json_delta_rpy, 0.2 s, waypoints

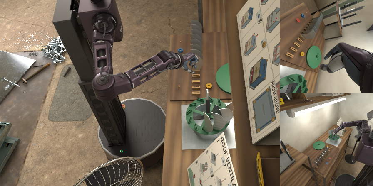R 441 -292 243, 48 -14 -86, 40 91 7, 9, tips 13 24 104, 13 55 105, 5 36 62, -8 34 55, -17 33 50. Base. Camera 379 -1284 1356, -13 62 -77, 98 -2 -18

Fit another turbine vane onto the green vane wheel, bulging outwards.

{"arm": {"position": {"x": 3.9, "y": 66.4, "z": -20.4}, "rotation": {"roll": -1.0, "pitch": 0.2, "yaw": 6.8}, "thumb": {"thumb_x": 0.1, "thumb_y": 0.5, "thumb_z": 0.0}, "index": {"index_x": -0.1, "index_y": -0.7, "index_z": 0.0}, "middle": {"middle_x": 0.1, "middle_y": -0.1, "middle_z": 0.1}, "ring": {"ring_x": 0.0, "ring_y": 0.1, "ring_z": 0.0}, "little": {"little_x": 0.0, "little_y": -0.4, "little_z": 0.7}}}
